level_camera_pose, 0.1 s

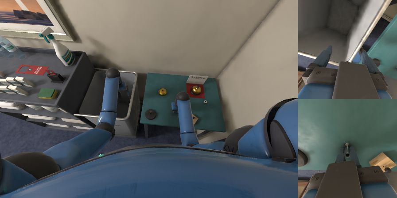R 208 847 347, 0 100 0, 99 0 12, 19. L -203 740 439, 0 100 0, 99 0 12, 94. Base. Camera 1668, 0 88 48, 100 0 0
R552712337500600500599500512019 L449685360500600500599500512094 B500500500

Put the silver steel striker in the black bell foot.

R552710337500600500599500512000
